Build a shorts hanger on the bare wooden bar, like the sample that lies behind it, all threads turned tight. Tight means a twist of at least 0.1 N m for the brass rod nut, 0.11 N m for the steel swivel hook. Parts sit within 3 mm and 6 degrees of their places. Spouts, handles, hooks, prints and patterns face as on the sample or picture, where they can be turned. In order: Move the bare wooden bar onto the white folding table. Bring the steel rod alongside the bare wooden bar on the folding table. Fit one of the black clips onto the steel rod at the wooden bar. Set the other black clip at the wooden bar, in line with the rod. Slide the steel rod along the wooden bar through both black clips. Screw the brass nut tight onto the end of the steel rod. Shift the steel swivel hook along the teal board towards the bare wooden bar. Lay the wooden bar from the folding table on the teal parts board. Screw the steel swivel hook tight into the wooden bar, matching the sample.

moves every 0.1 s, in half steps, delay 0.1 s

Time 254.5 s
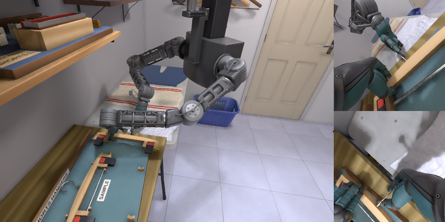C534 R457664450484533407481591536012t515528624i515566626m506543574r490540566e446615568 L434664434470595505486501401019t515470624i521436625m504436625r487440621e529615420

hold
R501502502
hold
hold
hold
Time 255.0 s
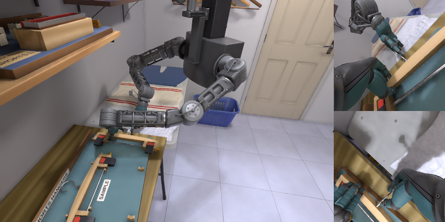C534 R457664450484533407481591536012t515528624i515566626m506543574r490540566e446615569 L434664434470595505486501401019t515470624i521436625m504436625r487440621e529615420

R500500500498506477500
R498500501495514456500
R496500502492516444500
R498500501491514447500
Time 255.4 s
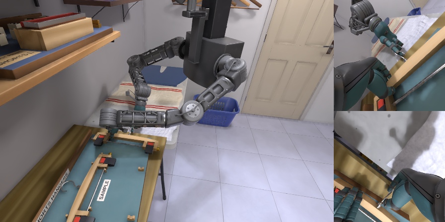C534 R457664450484534407502594535012t515528624i515566626m506543574r490540566e446616570 L434664434470595505486501401019t515470624i521436625m504436625r487440621e529615420

R497500499493510466500
hold
Ri499499500
hold
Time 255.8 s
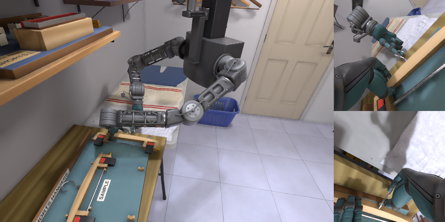C534 R457665450486534407523593530012t514528624i515566626m506543574r490540566e447617573 L434664434470595505486501401019t515470624i521436625m504436625r487440621e529615420

R500500500500500496500
R501500502494506478500
R501502502490514458500t502500501
R499502503487518447500i500499499
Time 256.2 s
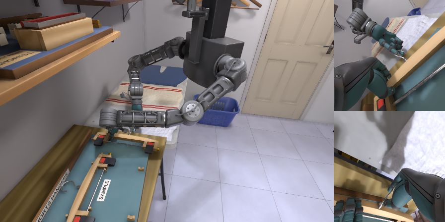C534 R457664450487533407532591527012t514528624i515566626m506543574r490540566e447617574 L434664434470595505486501401019t515470624i521436625m504436625r487440621e529615420

R498502501486518449500
R500502500490512467500t503500500
R500500500t505500500
Rt507500500i499500500
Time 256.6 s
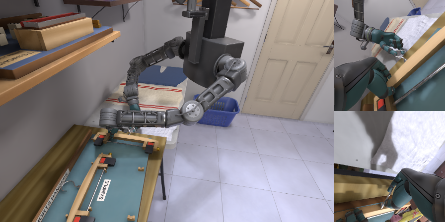C534 R457665450486529405559579516012t511527625i516565625m506543574r490540566e449621579 L434664434470595505486501401019t515470624i521436625m504436625r487440621e529615420

Rt508501500
R500500500501500497500t509501500
R500498500499502489500
R501498502496506482500t510500500
R501500502494508478500t511500500
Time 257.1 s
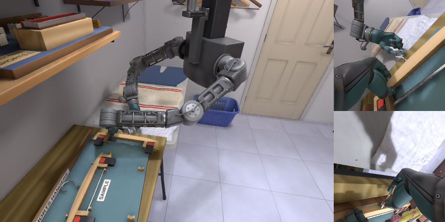C534 R457665450487530405560578516012t511528624i516566625m506543574r490540566e449621579 L434664434470595505486501401019t515470624i521436625m504436625r487440621e529615420

R501502502495508480500t513500500i498500500
R500500500496506486500
R500500500498504492500t516501500
Rt518501500i497501500
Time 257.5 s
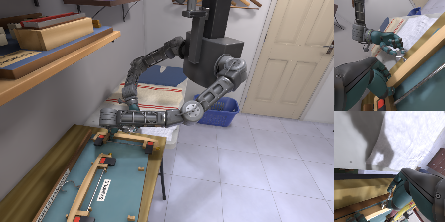C534 R457664450486528405569572511012t508527624i516565625m506543574r490540566e450623580 L434663434470595505486501401019t515470624i521436625m504436625r487440621e529615420

Rt520501500
Rt521502500
R501500502502498505500t522502500i496501500
R501500502506494519500t523502500
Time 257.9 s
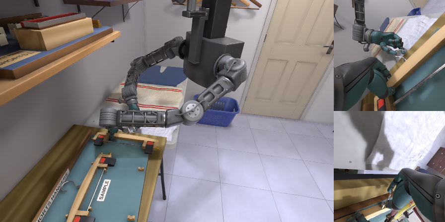C534 R457664450486528405567573512012t509527624i516565625m506543574r490540566e450623580 L434663434470595505486501401019t515470624i521436625m504436625r487440621e529615420

R503498501512486541500t524503499i496502500
R503496501516480559500t524503499
R502494505519478570500
R502490514520478572500t517502499
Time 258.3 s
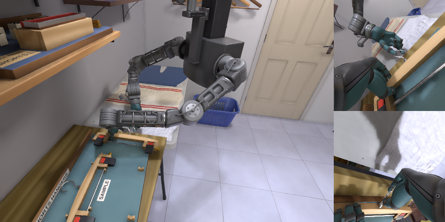C534 R457664451486532406532591526011t522529624i515567626m506543574r490540566e447618576 L434664434470595505486501401019t515470624i521435625m504436625r487440621e529615420

R501480535516480563500t514500499
R501470555513484551500i498499500
R495460571508490532500t497498501 Lt500471488
R486454570504494518500t486498501i499497499
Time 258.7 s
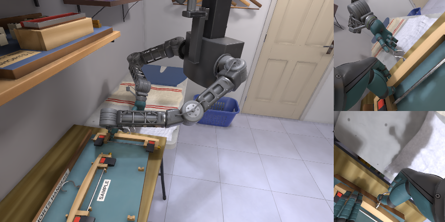C534 R457660458485535407495593536011t535529623i514568626m506543574r490540566e445613577 L434664434470595505486501401019t516470624i521435625m504436625r487440621e529615420

R481460555t485498501i500498499
R487472534t488499500
R493486514t492500500
hold
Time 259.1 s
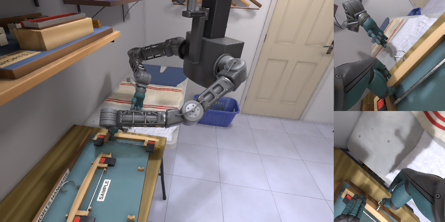C534 R454652469485535408490592537012t517528624i515566625m506543574r490540566e444607589 L434664434470595505486501401019t516470624i521435625m504436625r487440621e529615420

Rt498500500
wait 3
L501502502500502500500
L503502503500508500500
R500500500 L503502503499512498500
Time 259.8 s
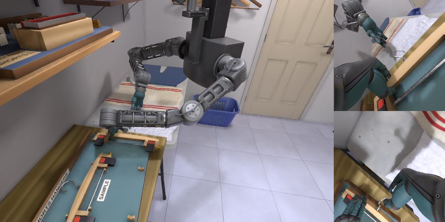C534 R454652468485535408490593537012t515528624i515566625m506543574r490540566e444607588 L434664434470595505486501401019t516470624i521435625m504436625r487440621e529615420

L504502505499512498500
L505500506499514498500t499471488r500501500
L504500505500514500500t499472489m500509497r501505498
L504502505498514501500
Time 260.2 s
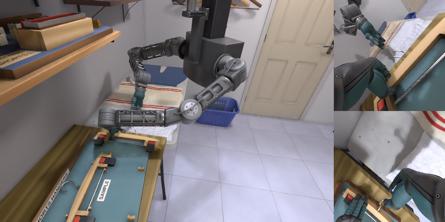C534 R454652468485535408490593536012t515528624i515566625m506543574r490540566e444607588 L435664435471595508477501403019t516470624i520435625m504436625r487439623e527613422

L503502503498514501500r500502499
L504502505500516500500
L506502504500516500500
L506502504500514500500t497471489i500520493
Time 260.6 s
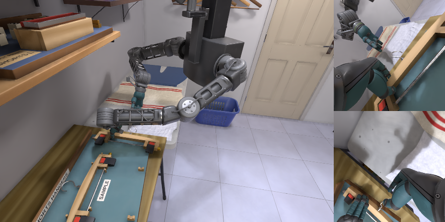C534 R454652468485535408490593536012t515528624i515566625m506543574r490540566e444607588 L436664436471595511468501405019t517470624i520435625m503437625r487442621e525612424

L505502502499512498500r500501499
L502502499499510498500
L500502496
L499502494t496472489r500502500
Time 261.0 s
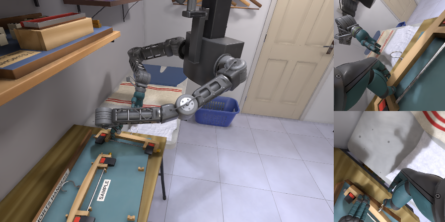C534 R454652468485535408490593536012t515528624i515566625m506543574r490540566e444607588 L436664436472595512462501408019t517469624i520434625m503437625r487442621e523610425

L498502492500502500500
hold
Lt495473488m501509496r500499500
hold
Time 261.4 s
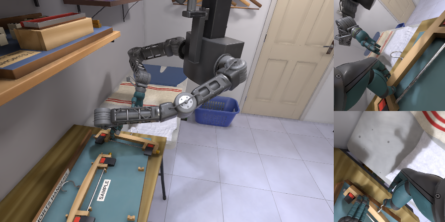C534 R454652469485535408490593537012t515528624i515566625m506543574r490540566e444607588 L436664436472595513460501408019t517469624i520434625m503436625r487443621e522609426

hold
Lt494473489r501502500
hold
L501500497
L502500499
L502500499500504500500
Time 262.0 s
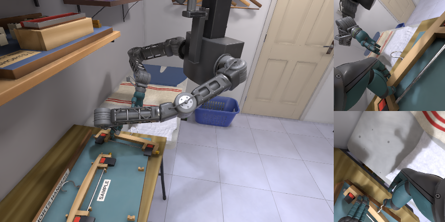C534 R454652469485535408490593537012t515528624i515566625m506543574r490540566e444607588 L436664436472595513460501408019t516469624i520434625m504436625r488442621e522609426

L500500500500506500500
L499500498500508500500t493472488r500501500
L498498496500510500500
L497498497500510500500
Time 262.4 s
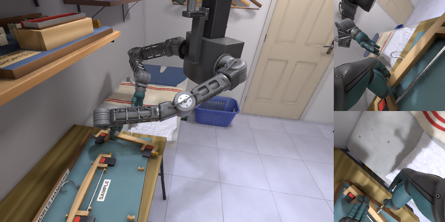C534 R454652469485535408490593537012t515528624i515566625m506543574r490540566e444607588 L436664435473595515456502410019t515469624i520434625m504436625r488442621e520607428

L495500498498510501500
L497500497497510499500i500519493r501504499
L498500496497508499500
L498498496497506499500t499472488i500517493
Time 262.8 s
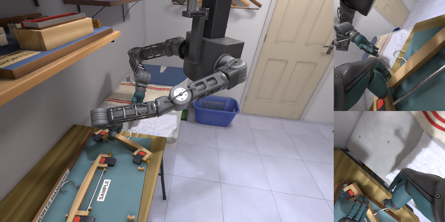C534 R454652469485535408490593537012t515528624i515566625m506543574r490540566e444607588 L436664435473595517451501413019t512470624i521436625m504436625r488440621e515602434

hold
L502498499497504499500
L504498498
Lt500471489
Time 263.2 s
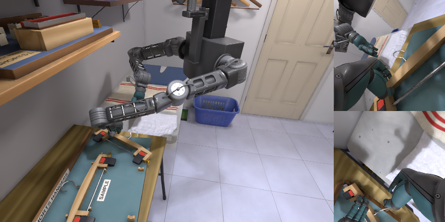C534 R454652469485535408490593537012t515528624i515566625m506543574r490540566e444607588 L436664435474595517449501414019t512470624i522436625m504436625r488441621e514600436

L503500497500502500500
hold
hold
L500498500
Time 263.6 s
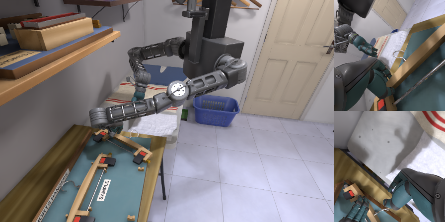C534 R454652469485535408490593537012t515528624i515566625m506543574r490540566e444607588 L436664435473595517448501414019t513470624i522436625m504436625r488441621e514600436

Lt501471489
L501500502500498500500
L503500503
L507500506500498500500
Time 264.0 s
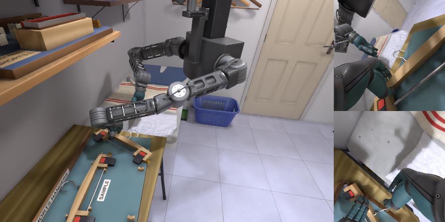C534 R454652469485535408490593537012t515528624i515566625m506543574r490540566e444607588 L436664435473595517449501414020t513471624i522436625m504436625r488441621e516603433

L508500507500496500500e525522464
L508500507t502470488i498516494m501508497r500504498
L507500506500496500500
L505500506
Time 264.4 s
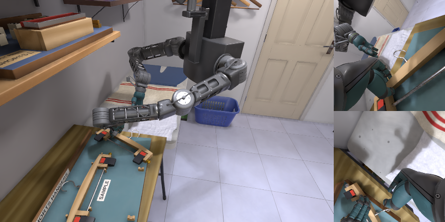C534 R454652468485535408490593536012t515528624i515566625m506543574r490540566e444607588 L437664436472595516451501413020t512471624i521437624m504436625r488441621e520607427

Lt504470489
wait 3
Lt505470488
L498498501
hold
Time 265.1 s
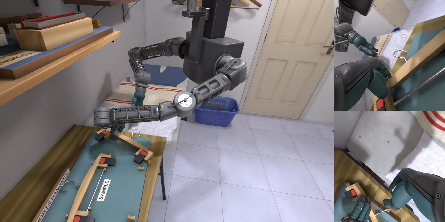C534 R454652468485535408490593537012t515528624i515566625m506543574r490540566e444607588 L438664437472595516452501413020t512471624i521437624m505436625r488441621e521608426

Lt506470488
hold
L499498498
Lt504477492i499512496m500506497r500503499
L502498499500498500500t501492498i500504499m500502499r500501500
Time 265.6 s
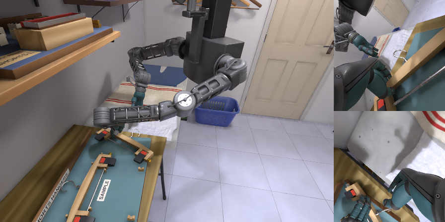C534 R454652469485535408490593537012t515528624i515566625m506543574r490540566e444607588 L437663437472595516451501413020t513471624i521436624m505436625r488441621e521607427

L503498501t500501500i500499500m500499500r500499500
L503500501500498500500t500503500i500497500m500497500r500496500
Lt500505500i500495500m500495500r500494500
Lt501508500i500491500m500493500r500489500
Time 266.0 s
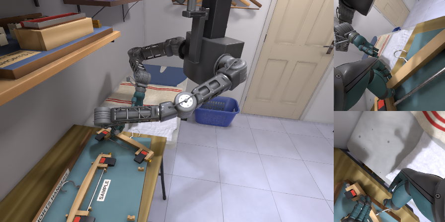C534 R454652468485535408490593536012t515528624i515566625m506543574r490540566e444607588 L438663437472595516452501412025t513474624i521434625m505434625r488438621e522608425

Lt502505500i500495501r500490501
L502496499
L502492499t501499500
L504484498
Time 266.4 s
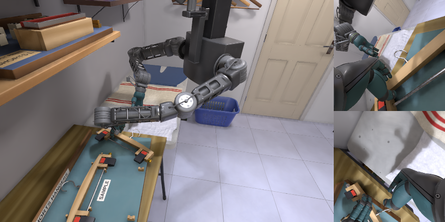C534 R454652469485535408490593537012t515528624i515566625m506543574r490540566e444607588 L438663437472595516453501412037t515479624i521428626m505427625r488427622e522608425

L505476498
L511466495
L515458493
L523454487
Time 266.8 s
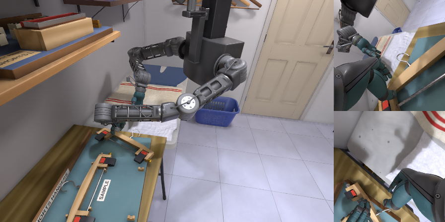C534 R454652469485535408490593537012t515528624i515566625m506543574r490540566e444607588 L439657436472595516453501412036t515479624i521428626m505427625r488427622e524608422

L531452481
L543452474
L551454468
L560458464
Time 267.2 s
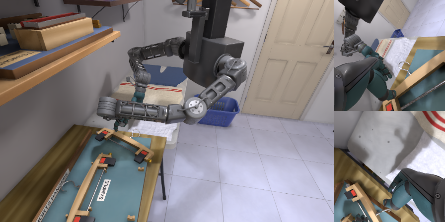C534 R454652469485535408490593536012t515528624i515566625m506543574r490540566e444607589 L446647432472595516453501412036t515479624i521428626m505427625r488427622e530609415

L564460462
L562464463e556496455
L553468467
L539478474500500500500
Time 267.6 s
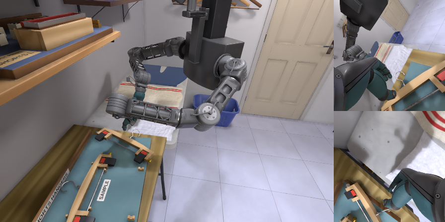C534 R454652469485535408490593537012t515528624i515566625m506543574r490540566e444607589 L459639424472595516453500412036t515479624i521428626m505427625r488427622e542609405

L524486485
L511494495
hold
hold
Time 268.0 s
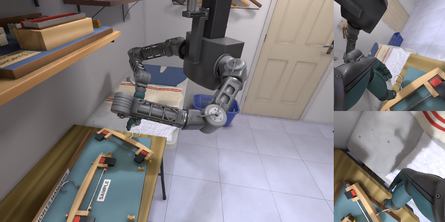C534 R454652469485535408490593537012t515528624i515566625m506543574r490540566e444607588 L463637422472595516452500412036t515479624i521428626m505427625r488427622e547609401

hold
hold
hold
hold
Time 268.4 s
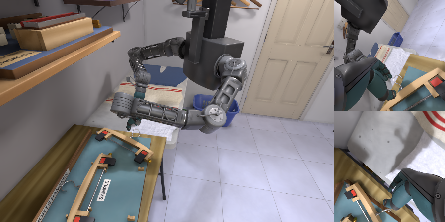C534 R454652469485535408490593537012t515528624i515566625m506543574r490540566e444607588 L463637422472595516452500412036t515479624i521428626m505427625r488427622e547609401

hold
hold
hold
hold
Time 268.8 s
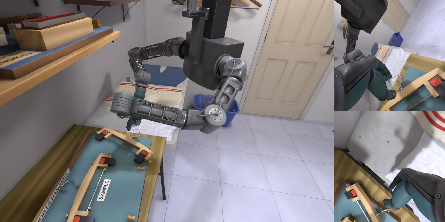C534 R454652468485535408490593537012t515528624i515566625m506543574r490540566e444607588 L463637421472595516452500412036t515479624i521428626m505427625r488427622e547609401

done
